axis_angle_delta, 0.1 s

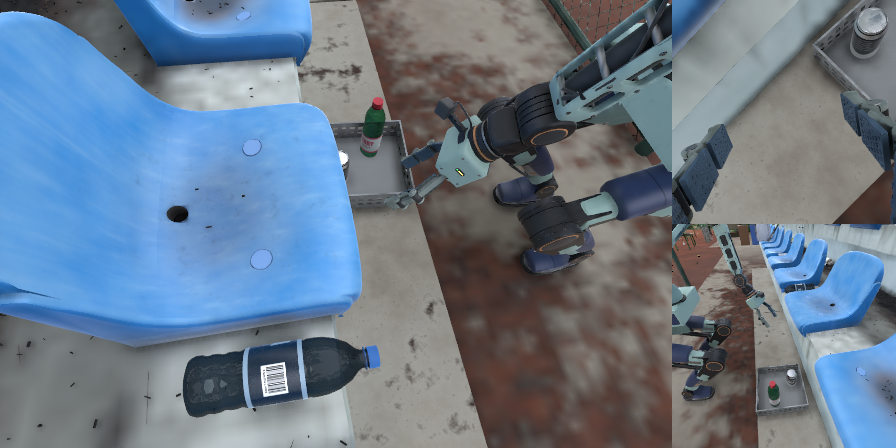R 500 44 455, 50 -23 -84, -52 -85 -7, 102. Camera 712 409 1049, -10 -44 -89, -99 16 3

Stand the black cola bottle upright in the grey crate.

position: 1.8 4.5 2.9; rotation: 0.04 -0.08 1.00 5.6; gripper: 10.3
